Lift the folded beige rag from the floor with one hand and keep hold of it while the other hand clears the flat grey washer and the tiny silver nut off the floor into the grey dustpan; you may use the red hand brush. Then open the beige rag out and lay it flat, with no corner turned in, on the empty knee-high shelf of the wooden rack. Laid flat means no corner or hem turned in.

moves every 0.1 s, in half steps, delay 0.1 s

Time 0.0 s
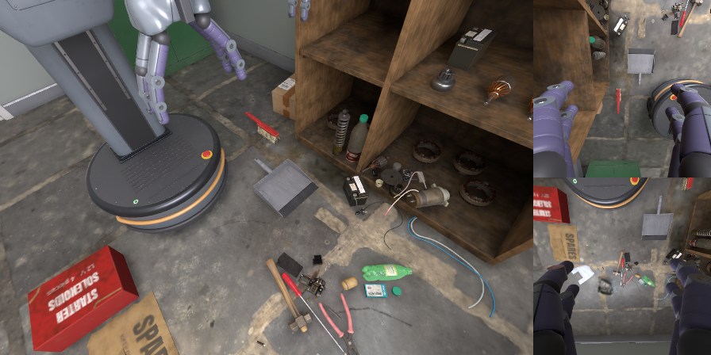C553 R463564355500600500573500568152t522413676i522587676m478587676r478413676e367513305 L532567457500600500427500432151t522588676i522412676m478412676r478588676e460473529

hold
R500502500 L500502500
R500506500e500508500 L500506500e500508500
R500514500e500514500 L500514500e500514500
R500522500e500522500 L499520498e500522500
R500526500e500528500 L499526498e500528500
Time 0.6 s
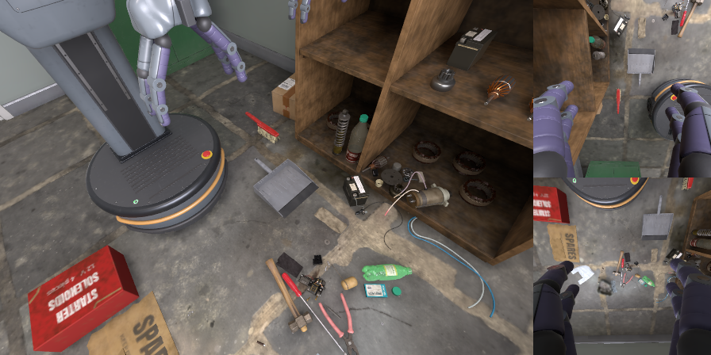C553 R463565355500600500573500568152t522413676i522587676m478587676r478413676e368514305 L532569457500600500427500432151t522588676i522412676m478412676r478588676e460475529

R497532499e500534500 L500532500e500534500
R499538498e499538498 L500538500e500538500
R500546500e500542500 L500544500e500542500
R500550500e500546500 L500550500e502544499
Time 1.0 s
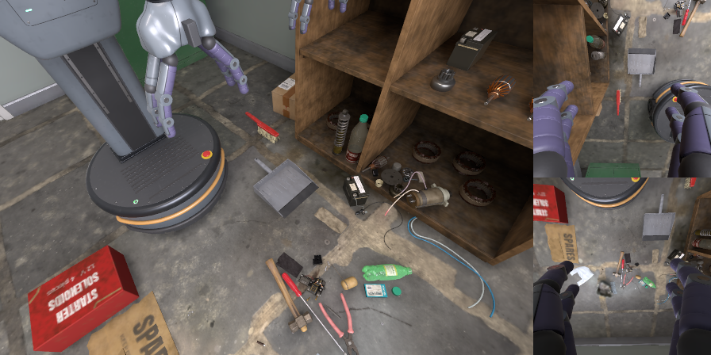C553 R463573355500600500573500568152t522413676i522587676m478587676r478413676e367522305 L532577457500600500427500432151t522588676i522412676m478412676r478588676e460482529

R500550500e500546500 L500550500e502544499
R500546500e500544500 L500544500e500542500
R500540500e500542500 L498540501e498542501
R500540500e500542500 L498540501e500542500
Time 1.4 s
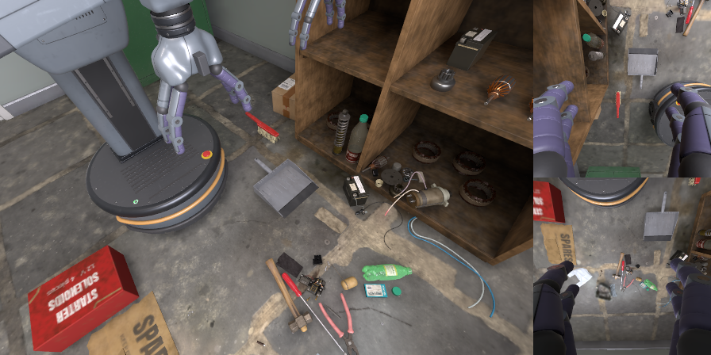C553 R463584355500600500573500568152t522413676i522587676m478587676r478413676e367532305 L532588457500600500427500432151t522588676i522412676m478412676r478588676e460492529

R500542500e500542500 L500542500e500542500
R500542500e500542500 L500542500e500542500
R500542500e500542500 L500542500e500542500
R498538501e500540500 L500538500e500540500
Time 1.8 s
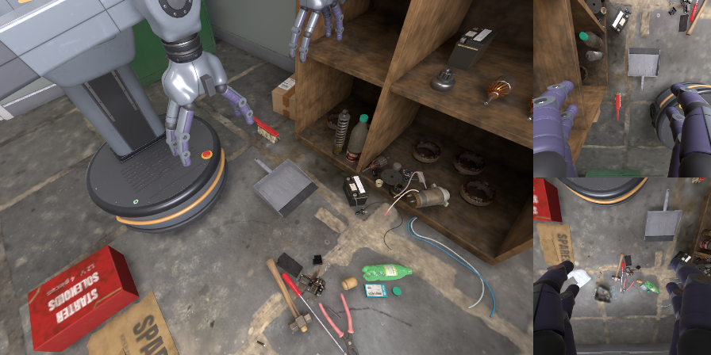C553 R463593355500600500573500568152t522413676i522587676m478587676r478413676e367541305 L532597457500600500427500432151t522588676i522412676m478412676r478588676e460501529

R498536501e500538500 L500536500e500540500
R500540500e500540500 L500540500e500540500
R499540498e500542500 L500540500e500540500
R499538498e500540500 L499538498e500540500
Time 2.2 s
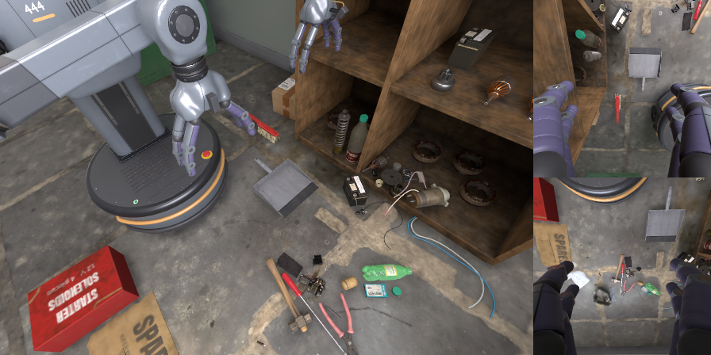C553 R463602355500600500573500568152t522413676i522587676m478587676r478413676e367550305 L532606457500600500427500432151t522588676i522412676m478412676r478588676e460511529

R500540500e500540500 L497540499e500540500
R500542500e500540500 L498540501e500540500
R500540500e500538500 L500538500e500540500
R500536500e500538500 L500536500e500540500
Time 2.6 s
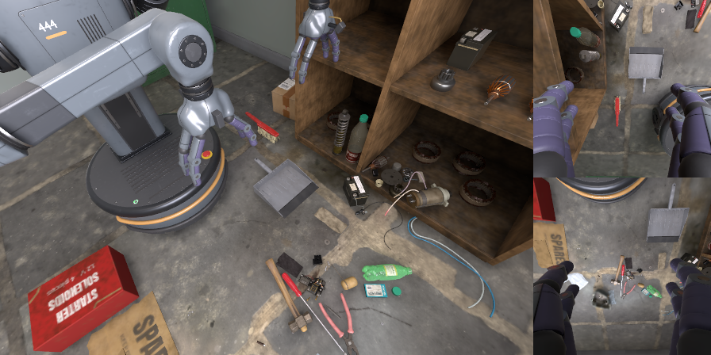C553 R463612355500600500573500568152t522413676i522587676m478587676r478413676e367559305 L532615457500600500427500432151t522588676i522412676m478412676r478588676e460520529

R500536500e500540500 L500536500e500538500
R500538500e500538500 L500538500e500538500
R500540500e500538500 L500540500e500538500
R500540500e500538500 L500540500e500538500
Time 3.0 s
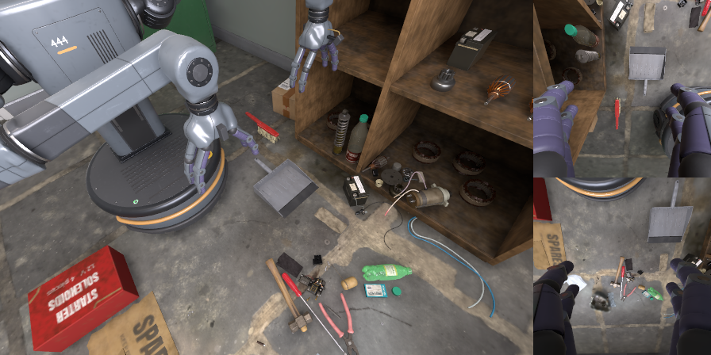C553 R463620355500600500573500568152t522413676i522587676m478587676r478413676e367568305 L532624457500600500427500432151t522588676i522412676m478412676r478588676e460528529

R500538500e500538500 L500536500e500538500
R500534500e500538500 L500534500e500538500
R500536500e500538500 L500536500e500538500
R498540501e500538500 L500540500e500538500
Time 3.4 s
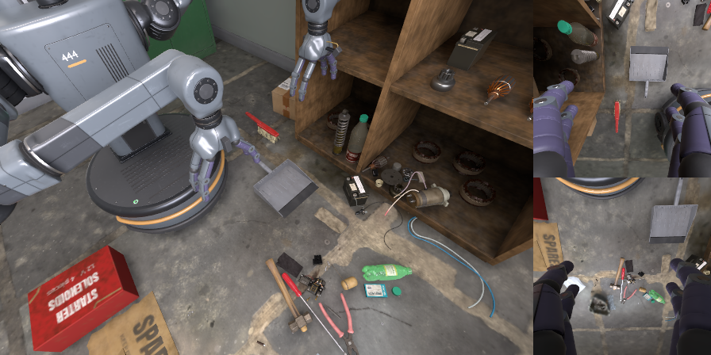C553 R463629355500600500573500568152t522413676i522587676m478587676r478413676e367577305 L532632457500600500427500432151t522588676i522412676m478412676r478588676e460537529

R500540500e500540500 L500540500e500538500
R500538500e500538500 L500538500e500538500
R500536500e500538500 L500536500e500538500
R500536500e500538500 L500538500e500538500
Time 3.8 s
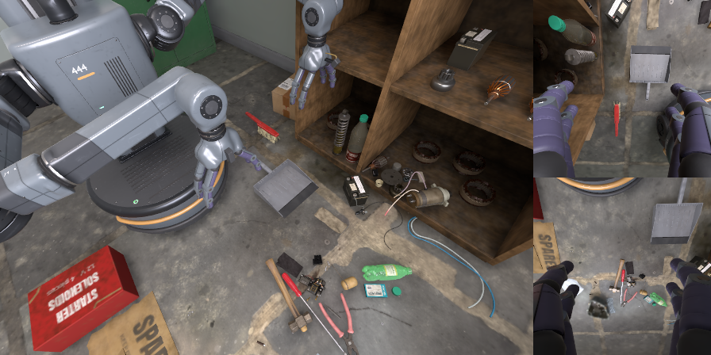C553 R463637355500600500573500568152t522413676i522587676m478587676r478413676e367585305 L532641457500600500427500432151t522588676i522412676m478412676r478588676e460545529

R500538500e500538500 L500538500e500538500
R499538498e500536500 L498536501e498538501
R499538498e500538500 L498536501e498538501
R500538500e500540500 L500538500e500538500
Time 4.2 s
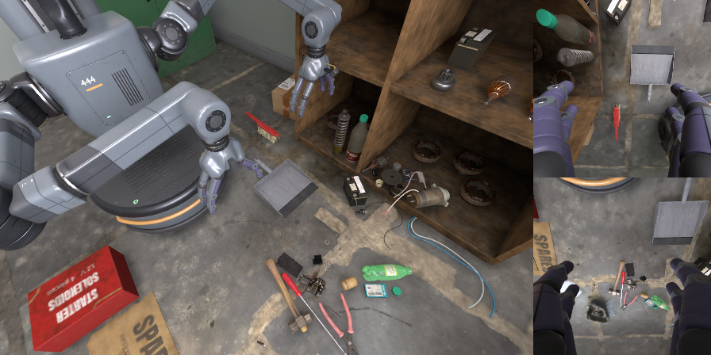C553 R463646355500600500573500568152t522413676i522587676m478587676r478413676e367594305 L532650457500600500427500432151t522588676i522412676m478412676r478588676e460554529

R500536500e500538500 L500536500e500538500
R500530500e500534500 L499530498e498536501
R498524501e500530500 L499524498e498534501
R498518501e500522500 L500518500e498524501
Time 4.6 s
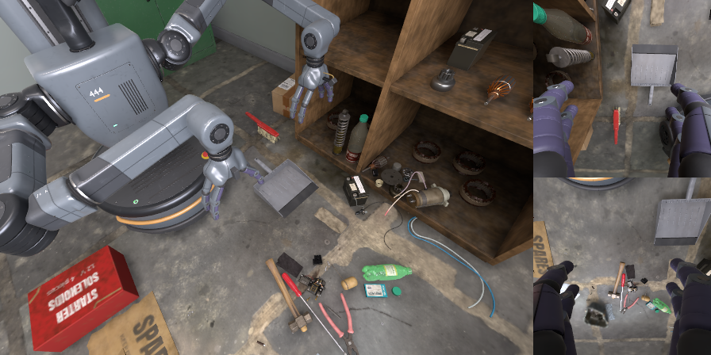C553 R463654355500600500573500568152t522413676i522587676m478587676r478413676e367602305 L532658457500600500427500432151t522588676i522412676m478412676r478588676e460562529

R500510500e500512500 L500510500e499510498
Le500504500
R500502500
hold
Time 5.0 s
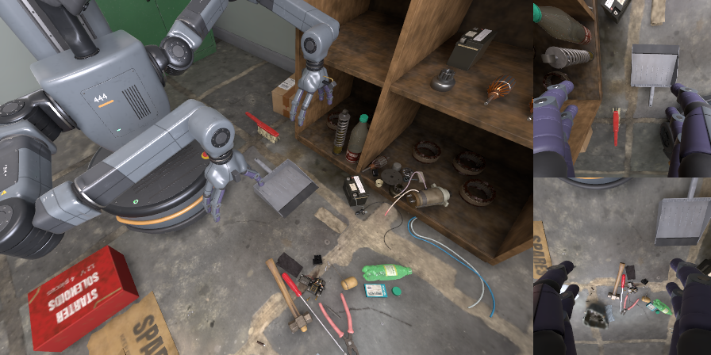C553 R463656355500600500573500568152t522413676i522587676m478587676r478413676e367605305 L532660457500600500427500432151t522588676i522412676m478412676r478588676e459566529

hold
hold
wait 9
R493520494499494498500t500505500i500495500m500495500r500505500 L502510486496502497500t500495500i500505500m500505500r500495500
R485544487498486496500t500512500i500488500m500488500r500512500 L505524469490504493500t500488500i500512500m500512500r500488500
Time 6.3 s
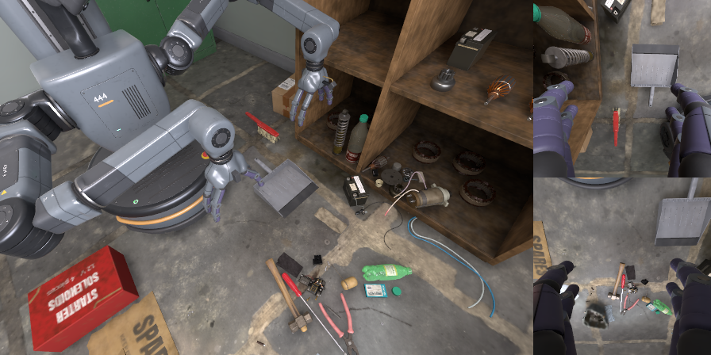C553 R463656355500600500573500568152t522413676i522587676m478587676r478413676e367605305 L532660457500600500427500432151t522588676i522412676m478412676r478588676e460566529

R477570480498478496500 L507538453484506490500t500488500i500512500m500512500r500488500
R474582477497472495500t500509500i500489500m500489500r500511500 L511546442480508485500t500491500i500511500m500511500r500489500
R471592476497468495500t500506500i500489500m500489500r500511500 L512552435479510483500t500494500i500511500m500511500r500489500
R468592475497468493500t500505500i500489500m500489500r500511500 L510554431479510483500t500495500i500511500m500511500r500489500
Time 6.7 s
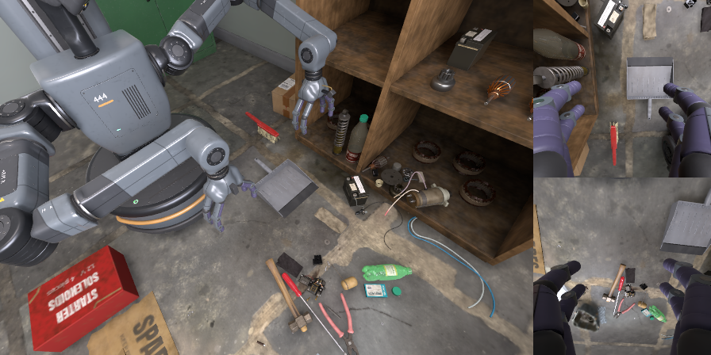C553 R459670351503600499561499579131t522425676i522575676m478575676r478425676e360611303 L534668447507599489424498435130t522575676i522426676m478426676r478574676e462570529

R468592473498470492500t500505500i500489500m500489500r500511500e446526488 L510554431477510484500t500495500i500511500m500511500r500489500
R469594472498470492500t500507500i500489500m500489500r500511500 L510554431477510484500t500493500i500511500m500511500r500489500
R470594474497468495500t500508500i500489500m500489500r500511500 L512556431476510482500t500492500i500511500m500511500r500489500
R468594475497468495500t500509500i500489500m500489500r500511500 L512556431476510482500t500492500i500511500m500511500r500489500
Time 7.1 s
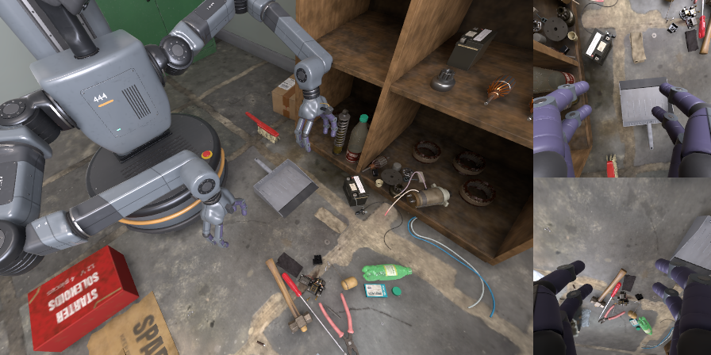C553 R452691345509600499540498592110t522432676i522561676m478561676r478439676e348618300 L537680431517595472419498442110t522568676i522439676m478439676r478561676e467577528

R469592472497470493500t500509500i500489500m500489500r500511500 L512556431476510482500t500492500i500512500m500512500r500488500
R468592473497470493500t500509500i500488496m500488496r500512496 L510556431477508484500t500491500i500512500m500512500r500488500
R470590474497470493500t500509500i500488490m500488490r500512490e462518500 L510554436477508484500t500491500i500512500m500512500r500488500
R473582475497472493500t500509500i500488484m500488484r500512484e467514500 L511548442480508485500t500491500i500512500m500512500r500488500
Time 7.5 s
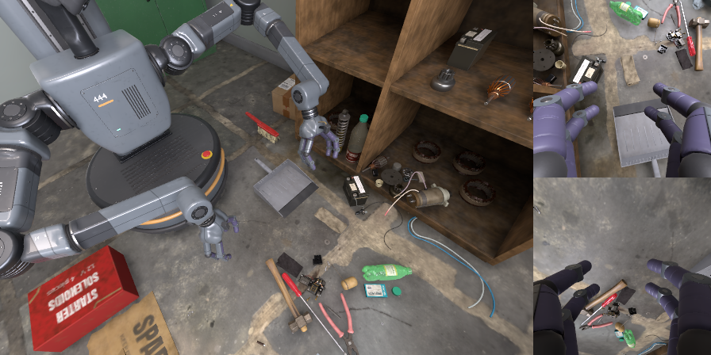C553 R445712339513599499516499599085t522443676i522548676m478548676r478452676e338625300 L540692414525586455415498448086t522557676i522452676m478452676r478548676e474587525

R478564481497478495500t500509498i500489484m500489484r500511484e474512501 L508538456483506488500t500490500i500512500m500512500r500488500
R485544487498486496500t500511490i500490489m500490489r500510489 L505526469489504492500t500489500i500512500m500512500r500488500
R492522493t500512485i500490495m500490495r500510495 L502512486496502495500t500488500i500506500m500506500r500494500
R496508497500498500500t500512482i500491498m500491498r500509498 L500504496t500488500i500506500m500506500r500494500
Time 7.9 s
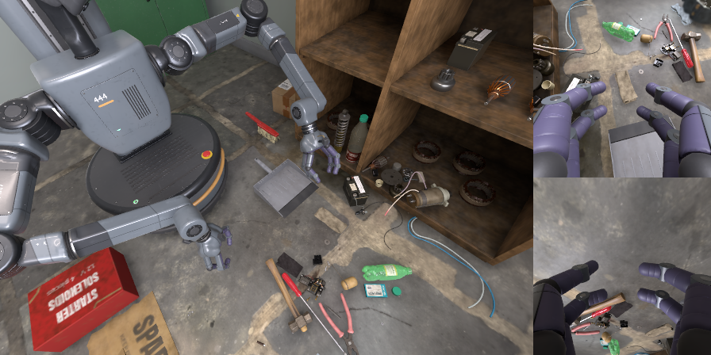C553 R441727334517599500499500600057t522456673i522532658m478532658r478468658e333627300 L542700404530577444412500452059t522545676i522466676m478466676r478534676e478596521

Rt500511488i500494499m500494499r500506499 Lt500487500
Rt500508495 L500500500t500496499i500508498m500508498r500492498
Rt500506499 Lt500487496i500522493m500522493r500478493
Rt500505500m500499500 Lt500496499i500504499m500504499r500496499
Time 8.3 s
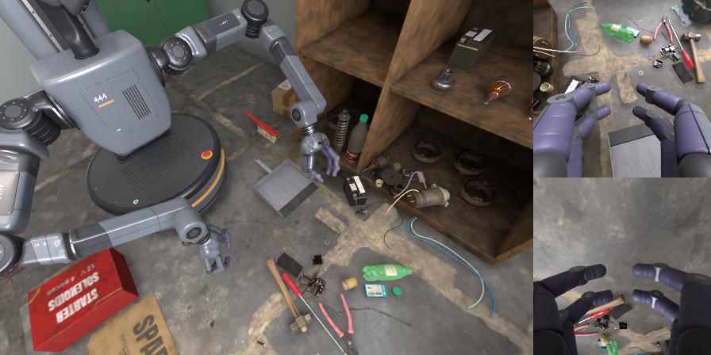C553 R440728334517599500498500600035t522470656i522524656m478524656r478476656e332628300 L542700403530577444412500453039t522531676i522473676m478473676r478527676e478597521

Rt500505499 L499500498498500501500t500488497i500511496m500511496r500489496
Rt500505499i500498499m500498499r500502499 L499498494496496502500t500503502i500488504m500488504r500512504
Rt500505498i500495498m500496498r500505498 L499498489494494505500
Rt500501500i500498500m500498500r500502500 L500496485492492506500
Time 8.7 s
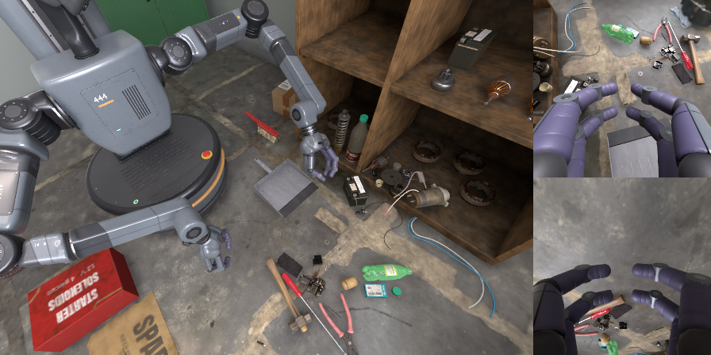C553 R441728334517599500498500600028t522476656i522523656m478523656r478477656e333628300 L542700403530576443413499452019t522522674i522484673m478484673r478516673e478597521

Rt500499501i500501501m500501501r500499501 L501498482488488508500i500495501m500495501r500505501
L501496478487486510500
L499496474485484511500
L499492470482482513500
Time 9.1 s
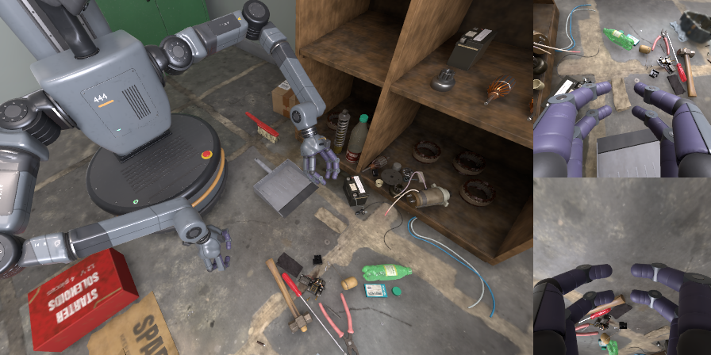C553 R441728334517599500498500600026t522477656i522522656m478522656r478478656e333628300 L542700398530574440417489445036t522527676i522473676m478473676r478527676e479599520

L500492467479480516500
L502492466478478519500
L502492462475476523500
L503490459473474523500
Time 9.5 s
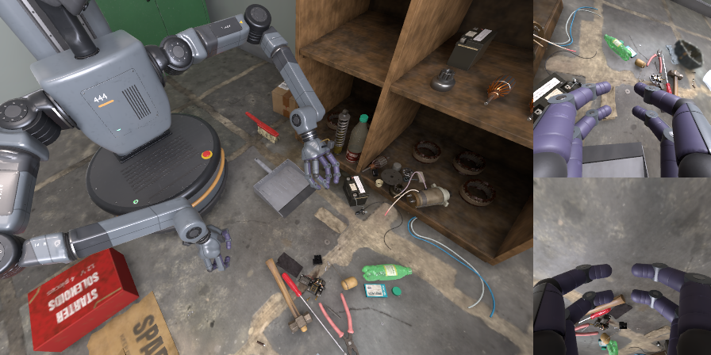C553 R441728334517599500498500600027t522477656i522523656m478523656r478477656e333628300 L542698391531568433429470436036t522528676i522472676m478472676r478528676e480602518

L503490459472472526500
L506488460471470527500
L507486457468468530500
L507486457467466533500
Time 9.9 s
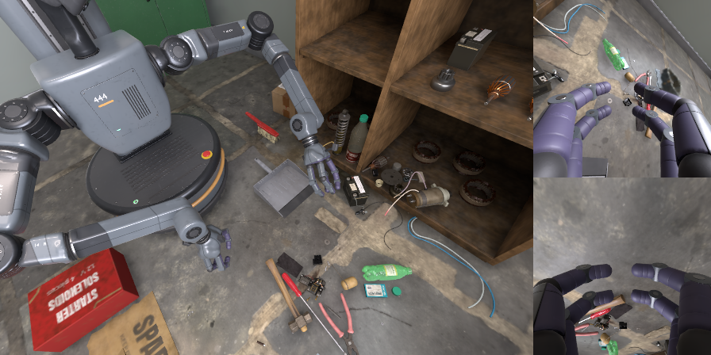C553 R441728334517599500498500600027t522477656i522523656m478523656r478477656e333628300 L543695381534559427453444432036t522528676i522472676m478472676r478528676e482607516

L509488458466466536500
L512488459464464537500
L513492461463462539500
L514492463461462540500e506532480
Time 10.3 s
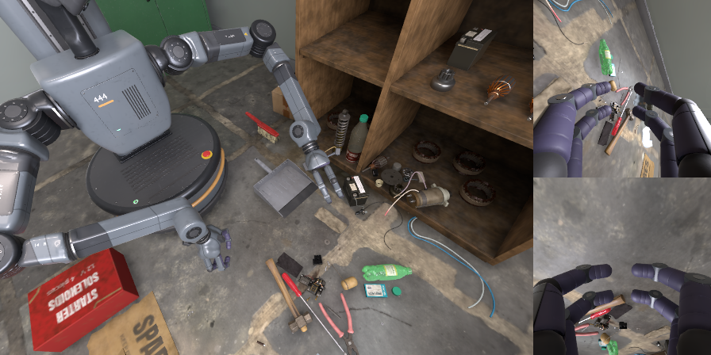C553 R441728334517599500498500600027t522477656i522523656m478523656r478477656e333628300 L545692372539549422490418443036t522528676i522472676m478472676r478528676e484614512

L515494466460462543500e506530480
L516494468458460546500e505530478
L518498472458460546500e504532476
L519502475458460546500e502534477
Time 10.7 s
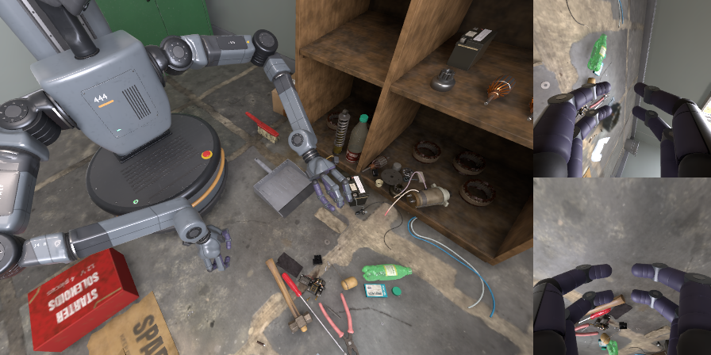C553 R441728334517599500498500600027t522477656i522523656m478523656r478477656e333628300 L549690364547539421533409475036t522528676i522472676m478472676r478528676e485621507

L519506478457458549500e502536475
L519510480455458550500e501536473
L519514484455456550500e500536471
L518518487453456551500e500534471
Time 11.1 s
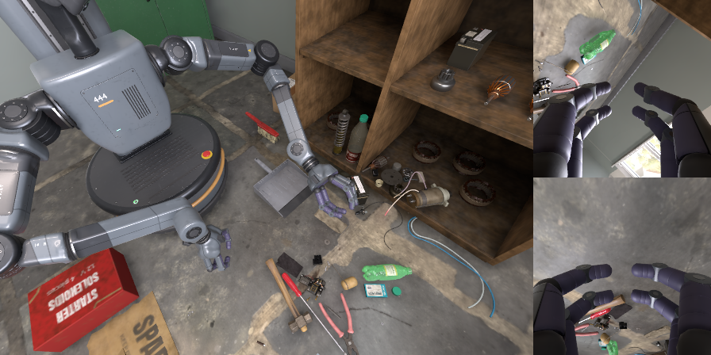C553 R441728334517599500498500600027t522477656i522523656m478523656r478477656e333628300 L554691359558533426566427520036t522528676i522472676m478472676r478528676e485629502

L517522490453454551500e499534470
L520524495453454551500e497534470
L519526498452452549500e495534469
L516530501454450548500e494534468
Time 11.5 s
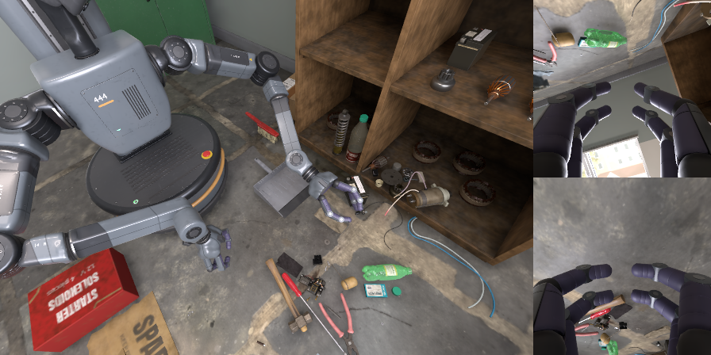C553 R441728334517599500498500600027t522477656i522523656m478523656r478477656e333628300 L559696357569533436572472564036t522528676i522472676m478472676r478528676e485636495

L515534504453450546500e496532467
L515534508452448544500e496530467
L513534509454448543500e494528468
L510534511455446541500e493526466
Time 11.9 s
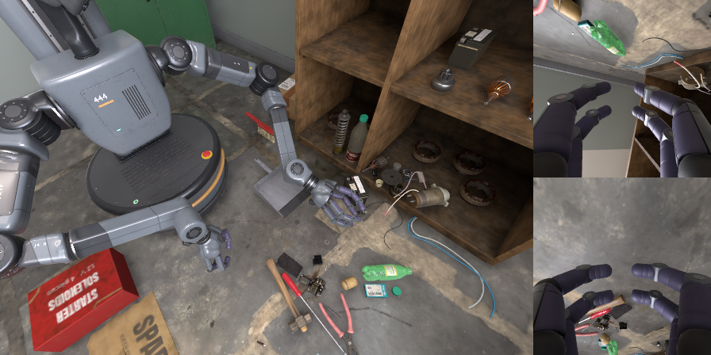C553 R441728334517599500498500600027t522477656i522523656m478523656r478477656e333628300 L563704359579539452542523588036t522528676i522472676m478472676r478528676e484643488

L508534512454444539500e493524466
L506532513455446536500e494522468
L504530514459446535500e495520469
L498530510460446532500e494518468
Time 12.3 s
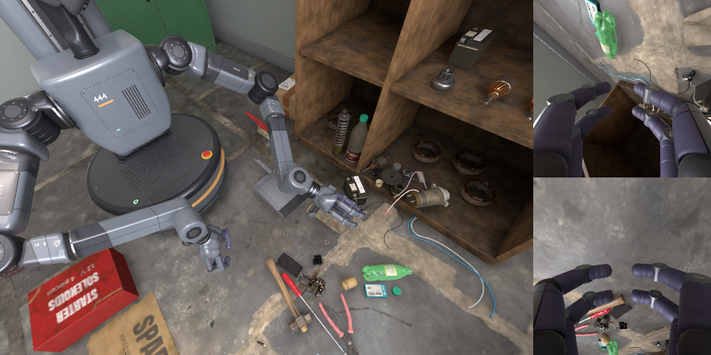C553 R441728334517599500498500600027t522477656i522523656m478523656r478477656e333628300 L565712362581550470493560580036t522528676i522472676m478472676r478528676e482649481

L494526507459446530500e494516468
L493524508461448529500e495514469
L492522506463450526500e495512471
L490520502467452524500e495512471
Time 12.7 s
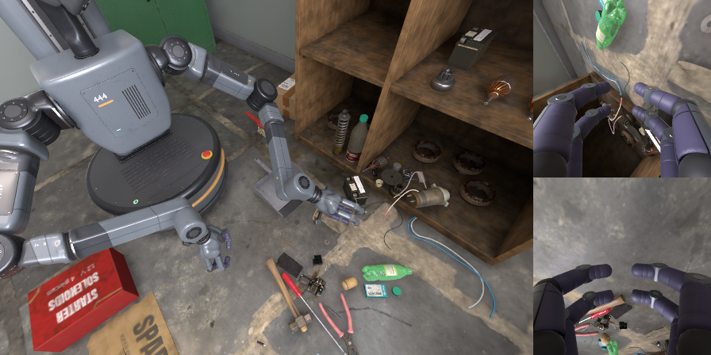C553 R441728334517599500498500600027t522477656i522523656m478523656r478477656e333628300 L564718365577562485450574546036t522528676i522472676m478472676r478528676e481652474

L487516500468452521500e495510471
L485514496470454521500e496508473
L486512493471456518500e497506475
L486510493473458517500e496506478
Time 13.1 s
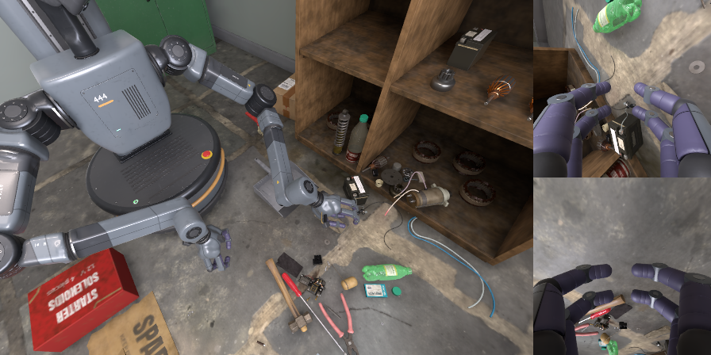C553 R441728334517599500498500600027t522477656i522523656m478523656r478477656e333628300 L561723365569572495428569504036t522528676i522472676m478472676r478528676e480655468

L483510492474462516500e494506478
L483508492476462515500e495506480
L485506492478464515500e497504479
L485504492482468513500e496504482
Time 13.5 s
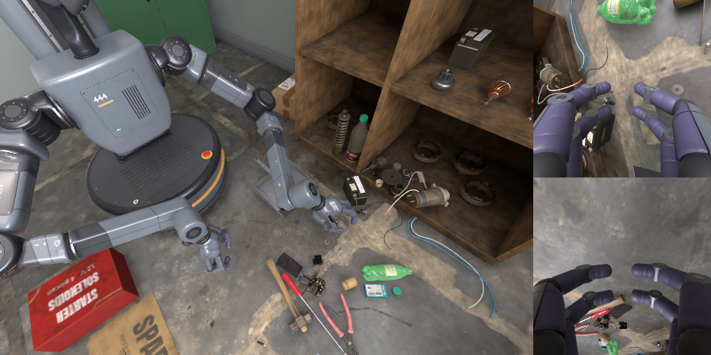C553 R441728334517599500498500600027t522477656i522523656m478523656r478477656e333628300 L557726364560580500425557467036t522528676i522472676m478472676r478528676e479656463

L484504490483470510500e497502484
L484504490485472509500e498502486
L488504492487474510500e498502486
L488502492489476510500e499500487
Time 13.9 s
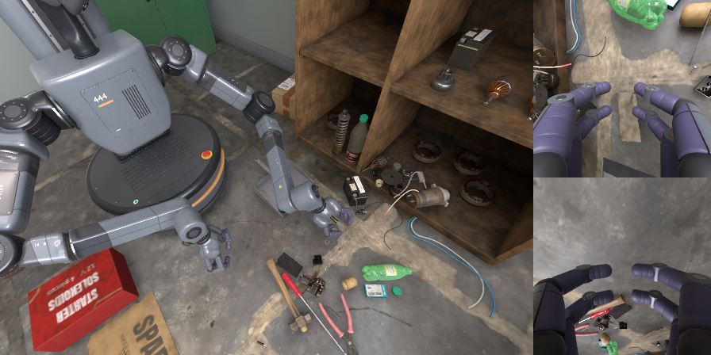C553 R441728334517599500498500600027t522477656i522523656m478523656r478477656e333628300 L554727362553585502431544442036t522528676i522472676m478472676r478528676e479657460

L488502492488480508500
L489500494490482507500
L490502493492484506500
L493502494495488504500e500498491
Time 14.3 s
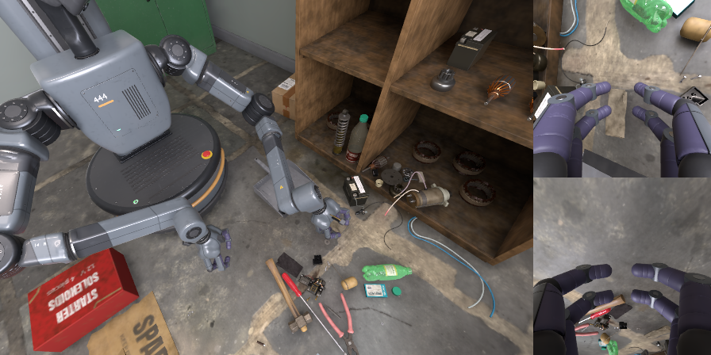C553 R441728334517599500498500600027t522477656i522523656m478523656r478477656e333628300 L551728360547588502439534428036t522528676i522472676m478472676r478528676e478657457

L494502496497490504500e502496495
L496500497497492504500
L496500497
L500498500498498501500
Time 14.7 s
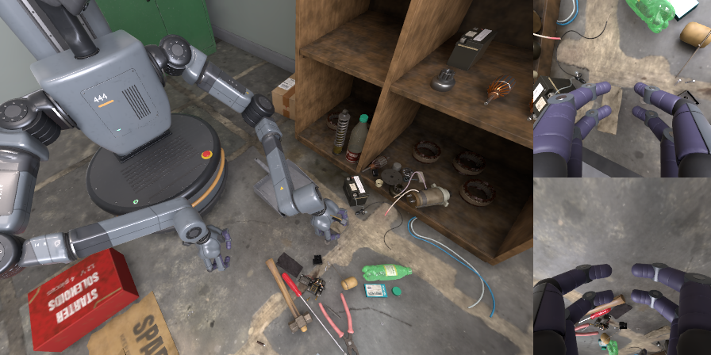C553 R441728334517599500498500600027t522477656i522523656m478523656r478477656e333628300 L549728359544590503445530422036t522528676i522472676m478472676r478528676e478657456

hold
hold
L500502500
L501518497
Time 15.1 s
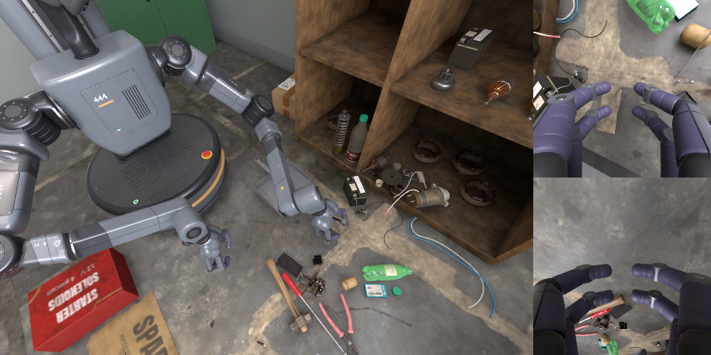C553 R441728334517599500498500600027t522477656i522523656m478523656r478477656e333628300 L549728359544590503445529421036t522528676i522472676m478472676r478528676e478658456

L502536495
L503554492
L504562489
L503556492
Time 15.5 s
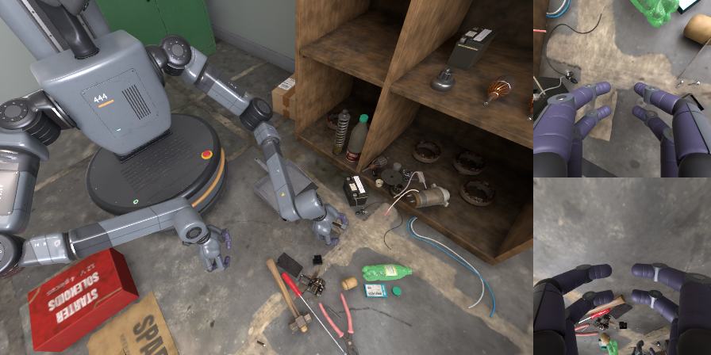C553 R441728334517599500498500600027t522477656i522523656m478523656r478477656e333628300 L550738358543590503445529421036t522528676i522472676m478472676r478528676e476659452

L502540495501502497500
L501526497e498500492
L500518500
hold
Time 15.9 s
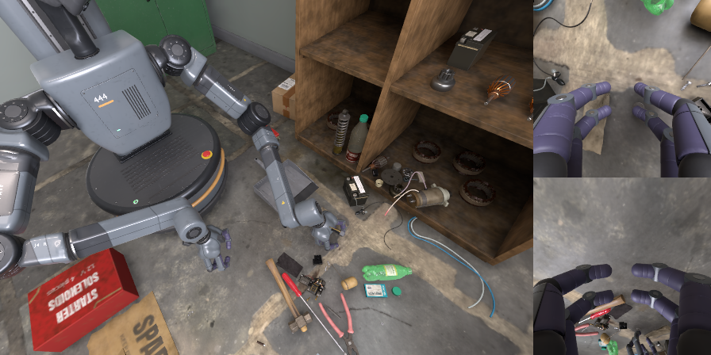C553 R441728334517599500498500600027t522477656i522523656m478523656r478477656e333628300 L550746357544590503445530422036t522528676i522472676m478472676r478528676e474660448

hold
L500500500
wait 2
L500500500
L500502500
hold
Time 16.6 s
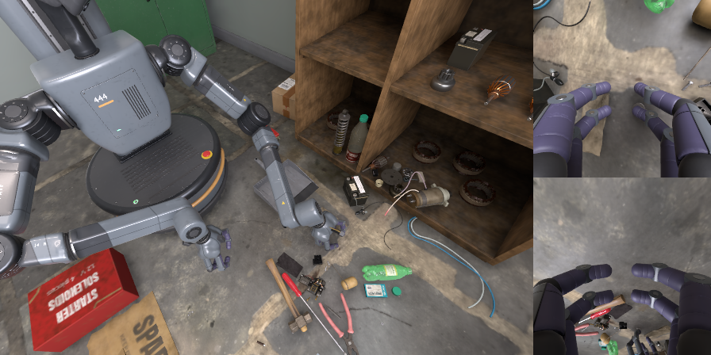C553 R441728334517599500498500600027t522477656i522523656m478523656r478477656e332628300 L550747357544590503445530422036t522528676i522472676m478472676r478528676e474660448

L500502500
hold
L496502502
L481502502
L465502505
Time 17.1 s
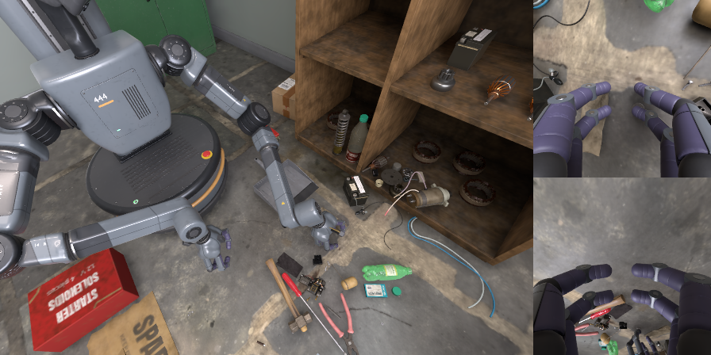C553 R441728334517599500498500600027t522477656i522523656m478523656r478477656e332628300 L550747357544590503445530422036t522528676i522472676m478472676r478527676e473661448

L457502507r500502501
L455502508
L454502506r500503501
L452504507
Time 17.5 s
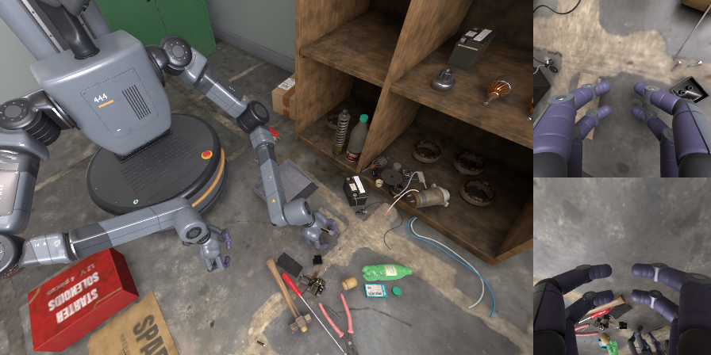C553 R441728334517598500498500600027t522477656i522523656m478523656r478477656e332628300 L540747358544590503445530422036t522528676i522472676m478472676r478526676e472663453

L454502506r500502500
L454502506
L452502507
L452502507
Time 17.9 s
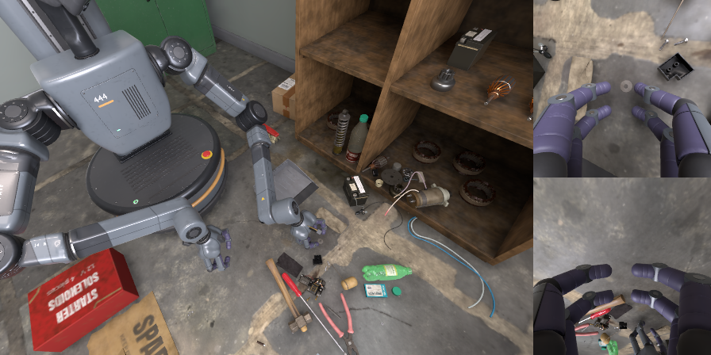C553 R441728334517599500498500600027t522477656i522523656m478523656r478477656e332628300 L530747360544590503445530422036t522528676i522472676m478472676r478526676e470666458

L454502506r500503501
L454502506
L452502507
L452502507
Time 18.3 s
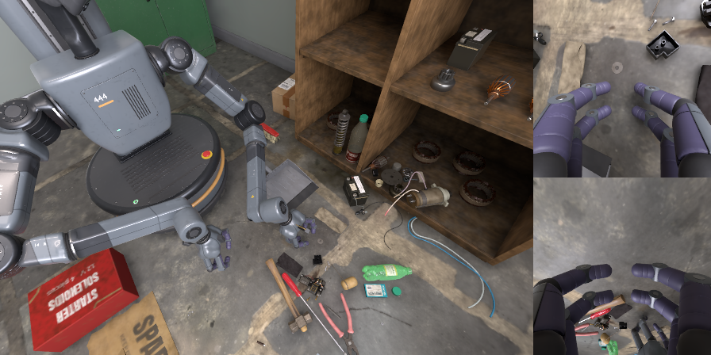C553 R441728334517599500498500600027t522477656i522523656m478523656r478477656e332628300 L519747361544590503445530422036t522528676i522472676m478472676r478527676e467668462

L452504507r500504501
L454504506
L452504507
L452502505
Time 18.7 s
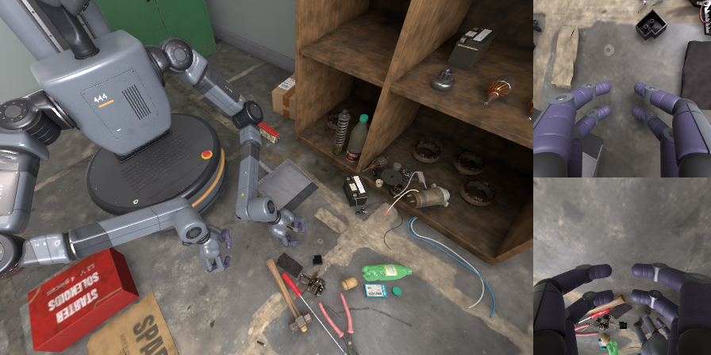C553 R441728334517598500498500600027t522477656i522523656m478523656r478477656e332628300 L509747362544590503445530422036t522528676i522472676m478472676r478526675e465670465

L454504506r500505501
L462504504
L477504502
Lr500505502
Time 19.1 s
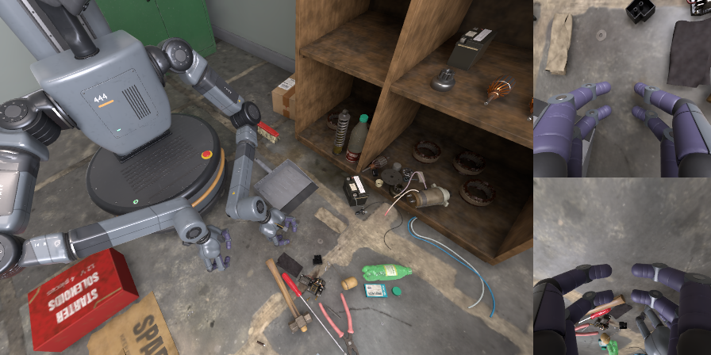C553 R441728334517599500498500600027t522477656i522523656m478523656r478477656e332628300 L500747363544590503445530422036t522528676i522472676m478472676r478527675e462672467

hold
Lr500506502
L500498500500500500500
L498482501
L504462503499500503500
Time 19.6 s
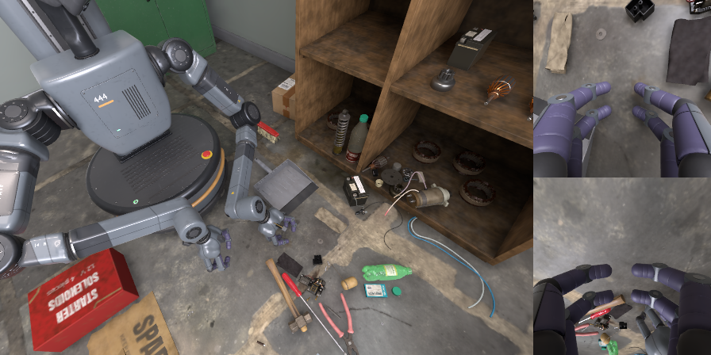C553 R441728334517599500498500600027t522477656i522523656m478523656r478477656e332628300 L500747363544590503445530422036t522528676i522472676m478472676r478529677e462672467

L526452512499502507500r500499499
L552454527501504513500r500496499
L571468538502506519500e537468531
L583482545500506524500e538464533
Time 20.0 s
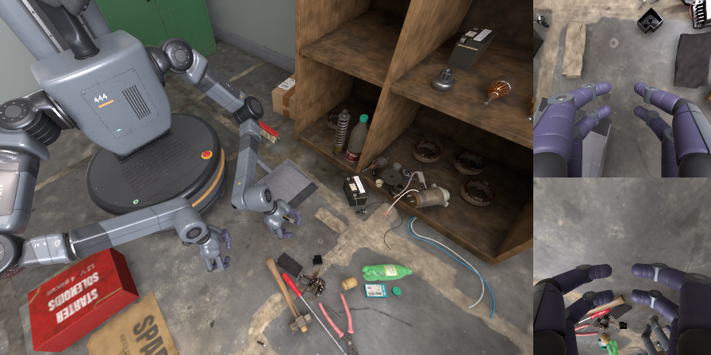C553 R441728334517598500498500600027t522477656i522523656m478523656r478477656e332628300 L507737367538593502441526423036t522528676i522472676m478472676r478530676e465669471

L588488547500506524500e533464529
L587488545500508524500
L587488545500508524500
L587488545500508524500
